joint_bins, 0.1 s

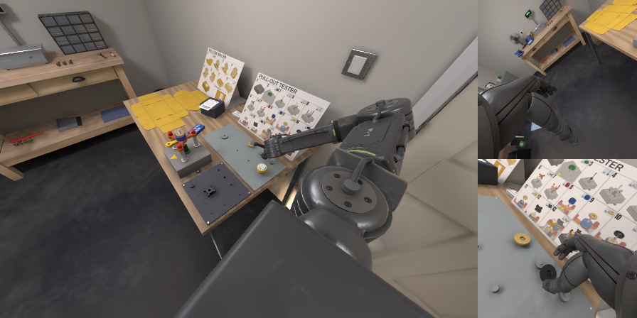R joints 87 97 -126 115 18 -61 134, 366 -545 39, 28 -3 -96, 24 -97 10, 49, tips 13 8 104, 20 70 105, 5 70 105, -8 34 56, -18 33 50. L joints 136 54 -119 118 84 -68 64, 501 201 342, 0 0 -100, -100 0 0, 81, tips 13 10 103, 18 -89 104, 3 -90 105, -11 -90 102, -24 -88 86. Torso joints 735. Base. Head -48 49. Camera 105 -59 595, 44 -49 -75, -74 -67 0

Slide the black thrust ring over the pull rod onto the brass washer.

127 126 126 126 127 128 131 155 128 128 128 128 128 128 128 128 128 128 128 128 128 128 128 128 128 128 128 128 128 128 255 128 128 128 128 128 128 128 128 128 128 128 128 128 128 128 128 128 128 128 128 128
